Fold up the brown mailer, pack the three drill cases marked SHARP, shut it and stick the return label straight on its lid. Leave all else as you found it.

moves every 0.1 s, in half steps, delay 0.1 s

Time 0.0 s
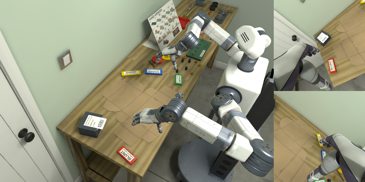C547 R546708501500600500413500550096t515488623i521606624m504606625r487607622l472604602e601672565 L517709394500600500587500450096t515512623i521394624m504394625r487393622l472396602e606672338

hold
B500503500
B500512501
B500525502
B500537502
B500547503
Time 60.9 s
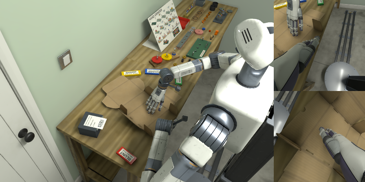C547 R544775485525592529434538435030t555604574i527644596m504654602r483645598l460623585e622704509 L554759411542589484511477403028t555396574i527359601m504346602r482355597l461380589e512717316

L389492444511552536500i500501500
L389490447511552536500i500497496
L388486451511550536500
Rm495480517 L384492456514548526500
L379502464517544507500
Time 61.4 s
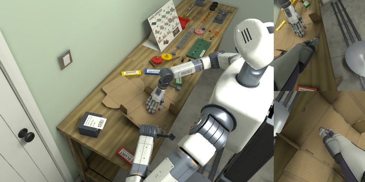C547 R544775485525592529434538435030t555604574i527644596m504654602r483645598l460623585e622704509 L528757397507598482477484404028t555396574i526361602m504346602r482355597l461380588e501694303

L371512476519542493500
L363518501522542487500
L361522526523540483500i500501500
L367526553523538483500i500497496
Rm496481516 L381530571522534482500
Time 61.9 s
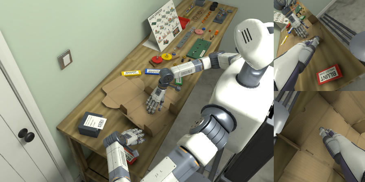C547 R544775485525592529434538435030t555604574i527644596m504653602r483645598l460623585e622704509 L493758393502600501441502420028t555396574i526360601m504346602r482355597l461379588e497686302

L406528585517520483500
L433524593513508488500
L466514593508502494500i500501500
L495502587503500497500i501497496e488514570
L524490575e491504540
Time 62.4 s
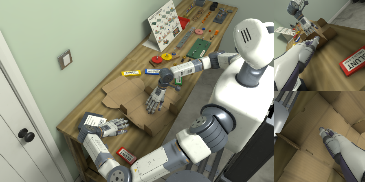C547 R544775485525593528434538435030t555604574i527644596m505653602r483645598l460623585e622704509 L474763411515598515430521432029t555396574i526359601m504346602r482355597l461379588e491701330

L543484565e495502520
L555486562496500504500
Rm495480517 L555494562492500509500
L556506561487500512500i500501500m500500499
L551514557484500515500i500497496
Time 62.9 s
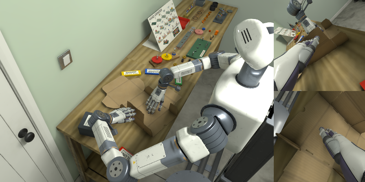C547 R544775485525592528434538435030t555604574i527644596m505653602r483645598l460623585e622704509 L485759430513598513430518431029t555396574i527359600m504346602r482355597l461379588e490702338

Rm495480518 L541520550480500520500i500497496
L529522539480500520500m500501501
L514516523485500514500m500500501
L502510510l500501500
Lm500501501
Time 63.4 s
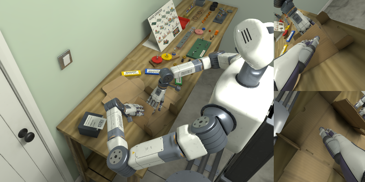C547 R544775485525592528434538435030t555604574i527644596m505654602r483645598l460623585e622704509 L495763440498600498429497430028t555396574i526360601m504346601r482355597l460379588e489702348

Ll500498497
Lm500501501l499496495
Rm495480517 L495504503m500501501
hold
L495506503
Lm500501501
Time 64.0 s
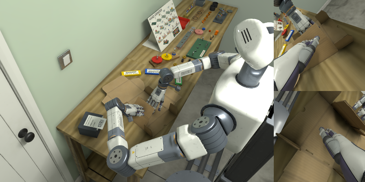C547 R544775485525592528434538435030t555604574i527644596m504653602r483645598l460623585e622704509 L495763440498600497429497430028t555396574i526360601m504347602r482355597l461380589e489702348

hold
Lm500501502
hold
Lm500500501
Rm495481516 L481500488504500496500
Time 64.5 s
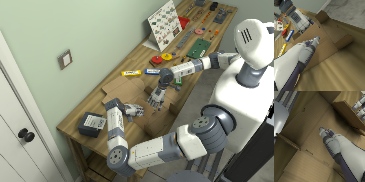C547 R544775485525593528434538435030t555604574i527644596m504653602r483645598l460623585e622704509 L495763440498600497429497430028t555396574i526360601m504347603r482355597l461380588e489702348

L458496466511500488500m500501501
L437496447513500485500m500503503
L431500442512500487500e500488452
L430502440507500493500m500500499
L428502439m500497496
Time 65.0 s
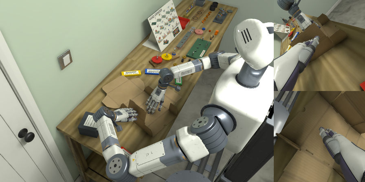C547 R544775485525592529434538435030t555604574i527644596m504653602r483645598l460623585e622704509 L484762429507600507429509431027t555396574i526360601m504350606r482355597l461379588e489701339

L431492442495500503500
L434476444491500508500
L450452460488500511500
L472430480487500512500
L489438498488500511500
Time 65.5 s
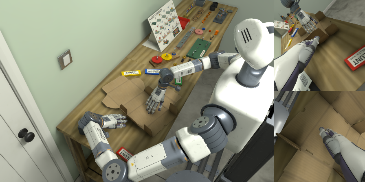C547 R544775485525592528434538435030t555604574i527644596m504653602r483645598l460623585e622703509 L470754415501600502428502430028t555396574i526360601m504347602r482355597l460379588e487695331

L495470503
L495498503
L493504505
hold
Rm495480517
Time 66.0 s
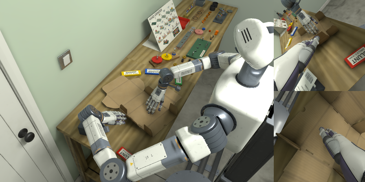C547 R544775485525592528434538435030t555604574i527644596m504653602r483645598l460623585e622704509 L469748414498600497429496430028t555396574i526359601m504347602r482355597l460379588e485691330

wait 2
L495504506
hold
Li500501500
Li500497496l500501500
hold
L498506506l500498497
Rm495481518 L505514512l499496495e499500504
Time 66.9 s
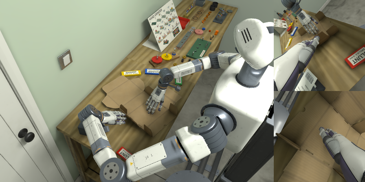C547 R544775485525593528434538435030t555604574i527644596m504653602r483645598l460623585e622704509 L469748415498600497429496430028t555396574i526361602m504347602r482355597l461381589e485691330

L513520522e499502510
L513520522499500501500
Rm495479518 L508516518497500503500i500501500
Rm495477519 L510504519492500506500i501497496
L516494525487500512500
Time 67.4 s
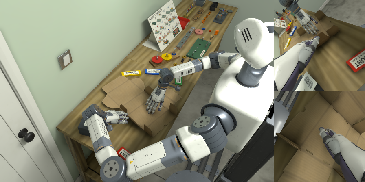C547 R544775485525592529434538435030t555604574i527644596m504653602r483645598l460623585e622703509 L473751418496600497429495430028t555396574i526360601m504346601r482355597l460380589e485691332

Rm496479517 L525488533480500517500
Rm496480516 L531488538476500521500m500503504
Rm496482515 L534490543473500524500m500506508
Rm496482515 L535494545470500527500i500501500
L534498543469500529500i500497496m500510513
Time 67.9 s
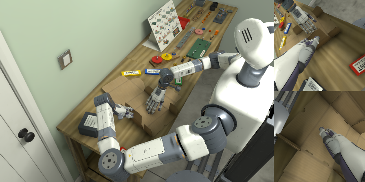C547 R544775485525593528434538435030t555604574i527644596m504653602r483645598l460623585e622703509 L480745425484597484431477432032t555396574i527359600m505340592r482355597l460380588e483689340

L529502537472500526500m500511514
L514504523481500518500m500510511
hold
Rm496481517 Li500501500
Rm496480517 Li500497497
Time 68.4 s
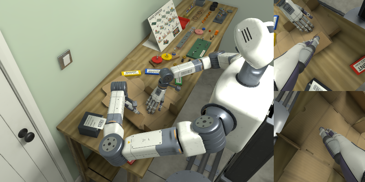C547 R544775485525593528434538435030t555604574i527644596m504654601r483645598l460623585e622703509 L486744431468590469436456437027t555396574i526359600m505350605r482355597l460379588e482688352

Lm500502502
Lm500501501
L492504500499500499500i500500499
Rm496480517 L475488486504500493500i500500499m499500500
L461472465512500487500i500500499m500499499
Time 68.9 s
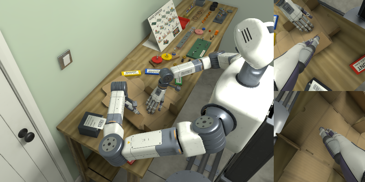C547 R544775485525592528434538435030t555604574i527644596m504654601r483645598l460623585e622703509 L486744431468590469436456437027t555396574i526358599m504350606r482355597l460379588e482688352

Rm496480518 L460468440517498481500i501497496
L477478418517494481500m500498498
Rm496479518 L517492400516484485500m500497497e521480366
Rm496480518 L560508393511476491500e533476358
L592530400507468493500e543476367
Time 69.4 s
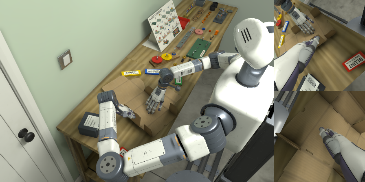C547 R544775485525593528434538435030t555604574i527644596m505654601r483645598l460623585e622703509 L481738417481596480433472431027t555396574i527360601m504348604r482355597l460379588e483685329

L606548417507464493500i500497496
Rm496480518 L613560443505462494500
L617564465504460496500
L622562496500460494500
L622558523497458492500l500501500
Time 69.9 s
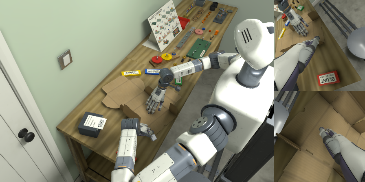C547 R544775485525592528434538435030t555604574i527644596m504654602r483645598l460623585e622704509 L507747395491598483455481413028t555396574i526359601m504347602r482355597l460379588e494682303

Rm496480517 L613544544493454481500
L602526554491452468500l500498497
L596516561491450459500
L594514563492450458500
Rm496480517 L590512564492450458500l499497496
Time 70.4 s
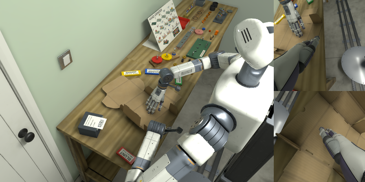C547 R544775485525592528434538435030t555604574i527644596m504653602r483645598l460623585e622704509 L541758403519596479493480402028t555396574i526359601m504347602r482355597l461380589e499702313

L587510567491452459500i500501500
L575516567488460462500i500497496
L560528565487470470500
L543542560484484475500
L530546554483494480500
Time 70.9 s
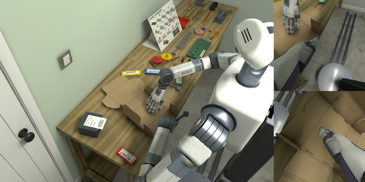C547 R544775485525592528434538435030t555604574i527644596m504653602r483645598l460623585e622704509 L564761419556582485521468407028t555396574i526360601m504347602r482355597l461380589e512721327

L512532535489498488500
L501514517
L496504504500500500500i500501500
Li501497496
hold
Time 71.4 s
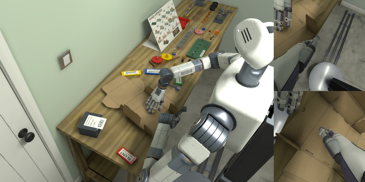C547 R544775485525593528434538435030t555604574i527644596m505653602r483645598l460623585e622704509 L569767426563575480520459411028t555396574i526360601m504347602r482355597l460380589e515726335

hold
hold
L493500502
Li500501500
Li500497496
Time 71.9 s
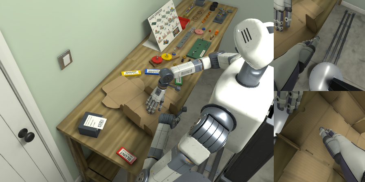C547 R544775485525593528434538435030t555604574i527644596m504653602r483645598l460623585e622704509 L569767426563575480520460411028t555396574i527359600m504347602r482355597l460380588e515726335

hold
hold
L496520504
L493534507i500501500
L487530515i500497496
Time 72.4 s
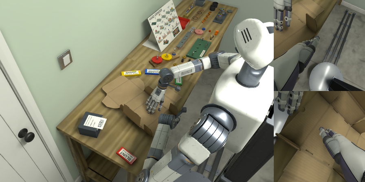C547 R544775485525593528434538435030t555604574i527644596m504653602r483645598l460623585e622704509 L569768426563575480520460411028t555396574i526359600m504347602r482355597l460380588e515726335

L479518521501500501500
L485526514518500516500
L496546502535500533500r499499498
Rm496481516 L503560497544500544500i500501500r497494493l500498497
L500562500545500546500r495492491
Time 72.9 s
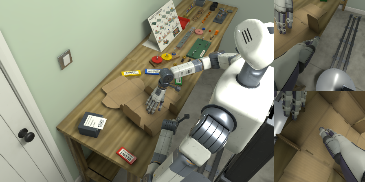C547 R544775485525592529434538435030t555604574i527644596m504653602r483645598l460623585e622704509 L567777427550586494526479406028t555396574i526359600m504347602r487362605l460379588e519727331

L493564507545500546500i501497496r494490489
L488556511541502542500r494491491e577510453
L489524509523502526500r493490490e542504473
L489490509506500508500r493491489e502498494
Rm501480518 L485466514497498497500r492494492
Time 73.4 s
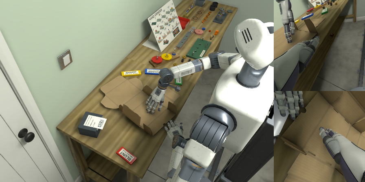C547 R544775485526592529434538436030t555604574i527644596m499654601r483645598l460623585e622704509 L567788428522595523525517405028t555396574i527360601m504347602r487358601l461380588e536730317

Rm502480518 L478458518494498495500r491493490
L473456521494498495500
Rm503479519 L469458526496498496500r490490486
L468464527497498495500r489490486
Rm504478519 L472470526497498495500r491491486
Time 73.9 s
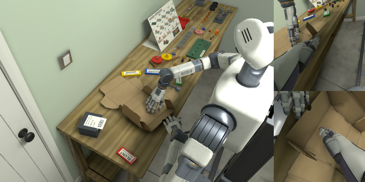C547 R544775485526592529434539436030t555604574i527644596m499654600r483645598l460623585e622704509 L565779430525595519525513404028t555396574i527360601m504347602r484359602l461380588e530729320

Rm505478520 L492478506494498495500r494491486
Rm505478520 L513484485491498492500r495491486
Rm506478520 L527480470487498488500r496491486
Rm506477520 L524472467485502490500m500501501r497494489
Rm506478519 L485472481478512504500r503497494
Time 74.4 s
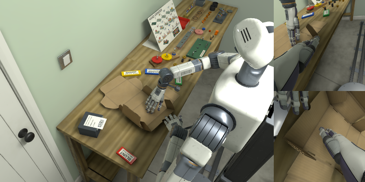C547 R544775486525592529433538436030t555604574i527644596m502654601r483645598l460623585e622704509 L567772428532594512527503404028t555396574i527360601m504346602r475351592l461379588e527728321

L442478496469524523500r506501502
Rm507477519 L414478509464530535500r507502504
L409478515461532535500
L406482521460528526500e429470598
Rm506477519 L400484528459524519500
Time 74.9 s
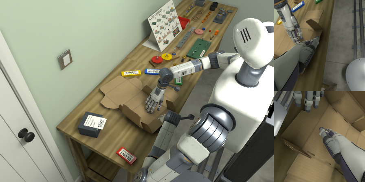C547 R543775486525592529433538437030t555604574i527644596m504654601r483645598l460623585e622704509 L551766426510598480508480402028t555396574i527359601m504347602r482353595l461379588e513725335

L389490540458518511500i500501500
R516530501 L388498550459512504500i500497496
R507506493 L418528550472506499500
R498480487 L455558538
R495458512507502480500 L485580505
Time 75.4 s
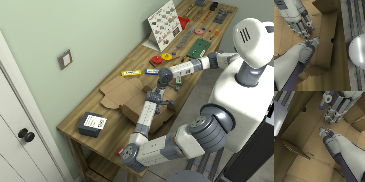C547 R543775485527592529433539437029t555604574i527644596m504652604r483645598l460623585e621704509 L527766435500588452499452412028t555396574i526360601m504347602r482353595l461379588e502716358

R495446544502506486500m503486510 L497578479
R490448580497512495500m498508494 L503562473
R483464600490518496500m496519485 L502548483i500501500m500503504
R476480593478530494500m496519484 Li501498497m501505508
R473488570470542492500m497510491 Lm501507509l500501500
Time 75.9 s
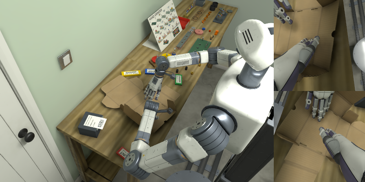C547 R541762499536590522430542442026t555604574i527644596m507646609r483645598l460623585e618698512 L526776434499592460499460408032t555396574i526358599m503340592r482353595l461379588e504719353

R473488545465548491500m498504495 Li501497496m501506509
R471484536464548489500 Lm501509512l499498497
R468484533464550489500 Li501498496m501511515r500501501l499496495
R468486533464550489500 Li501499496m501511514
R466490526461548489500 Lm501512515
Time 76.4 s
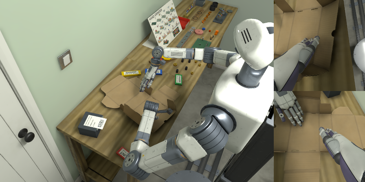C547 R535757507544587477413534464030t555604574i527644596m504653602r483645598l460623585e612697511 L525777434499592461499461408033t555396574i527357598m504339592r482353595l461380589e504719352

R467496513457544494500 Li500499496m501514517r500502502
R469506496453538498500 Li499500500m501514516
R472516483449536503500 Li500499501m501514515
R473522479448534504500 Li500500502m502514515
R473522482448534504500 Li500501502m502515515
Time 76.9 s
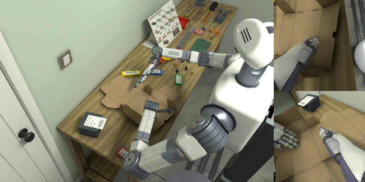C547 R527756505529567431405526485030t555604574i527644596m504653602r483645598l460623585e606701507 L525776435499592462499462408032t555396574i527355595m504343597r482355598l461380588e504719352

R472520486448534504500 Lm502515515
R475522486451534504500 Lm502514514
R488530484462526504500 Lm502514514
R502538483477514501500 L501534484m502514513
R505528491490506499500 Lm502513513
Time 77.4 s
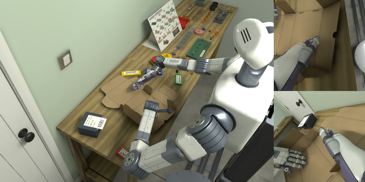C547 R522760499505534406402519502030t555604574i527644596m504653602r483645598l460623585e601709499 L525776436499593462499462407031t555396574i527357597m504343598r482355598l461380588e504719352

Lm502512512
R497504503l500501499 Lm501516516
R497504503500500500500
Rl500501499 Lm501518519
R499504504l500499501 L501530490m501520521 B500500501
R502504507l500499500 L502530491m501519520 B500500503
R508504512499502499500l500499500 L504530496474502499500m501522522 B500500506
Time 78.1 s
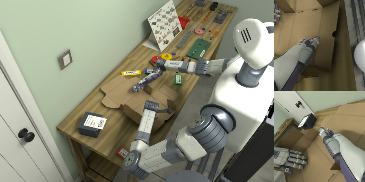C547 R522762497504532405402519503030t555604574i527644596m504653602r483645598l460624584e601711497 L525777435499592461499461408032t555396574i527357597m505341594r482355597l461379588e504719352

R514504515499504499500 L507530498474504499500m501521522 B500499509
R517504517500506500500e535502512 L510530501474506499500m501523523 B500499512
R522504520500506500500l500500501 L511530502473506497500m501524523 B500499514
R527502524500508500500 L513532506473506497500m501524523 B500499516
R528502525500508500500 L515532508473508497500m501524524 B500499519
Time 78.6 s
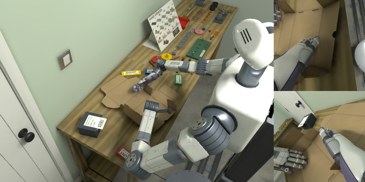C547 R523763498504532405402519502030t555604574i527644596m504653602r483645598l460623584e603712500 L525776435499592462499462408032t555396574i527357597m504342595r482355597l461379588e506719352

R530504527500508500500 L516532509473510497500m501525524 B500499521
R534504528499510499500 L518532510473510497500 B500499522
R536504529499510499500 L516534509473508497500 B500499522
R536502529499510499500 L518534510473508497500m501525524 B500499522
R536502529499510501500 L518534510473510497500m501526524l500501500 B500499522
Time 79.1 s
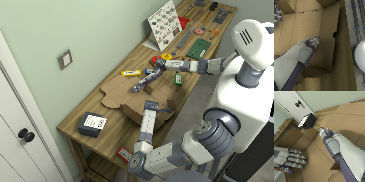C547 R523763498504532405402519503030t555604574i527644596m504653602r483645598l460623585e607713502 L525776436499593462499462407031t555396574i527357597m504343597r482355597l461379588e510720351

R536504529500510500500l500500499 L518534510472510499500m501525523 B500499522
R533504529500510500500 L516534509472508499500m501526524l500498497 B500499521
R530504527499508499500 L516534506472508499500m501527524l499496495 B500498520
R527504524499508499500 L513534504473508497500 B500499518
R524502521500506500500 L511534502471506496500m501528524 B500499516
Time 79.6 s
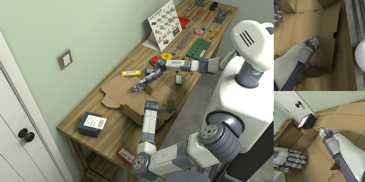C547 R523763498503532405402519503030t555604574i527644596m504653602r483645598l460623585e609714505 L525776436498593462499462407031t555396574i527357597m504344599r482355597l461380589e514720351

R521502519500506500500l500500501 L510536498471504496500m502528524 B500499514
R515502516 L510536495473504497500 B500499511
R511504512499504499500 L507536493473504497500m501529524 B500500508
R503504508 L505536488 B500500505
Lm502528523
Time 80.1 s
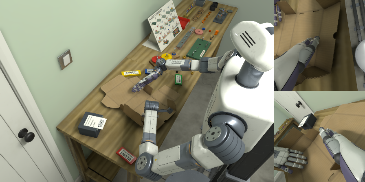C547 R523762498504532405402519503030t555604574i527644596m504653602r483645598l460623585e609713506 L525776436498593463499463407031t555396574i527357597m504345600r482355597l461380589e517720351

L502536483m502529523
R497502503
Lm502529523
Lm502529523
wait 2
L498514493486500498500
L501524484473498497500
